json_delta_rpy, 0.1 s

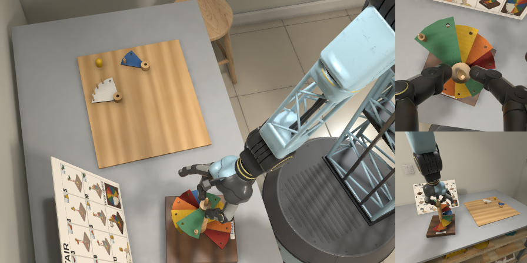R 696 0 231, 44 -8 -90, -11 -99 3, 22, tips 0 -24 176, 30 95 176, 0 21 178, -30 95 176. Camera 987 344 1433, -27 -39 -88, -88 47 6

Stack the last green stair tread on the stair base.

{"arm": {"position": {"x": -0.1, "y": 0.0, "z": -2.1}, "grip": 0.05}}
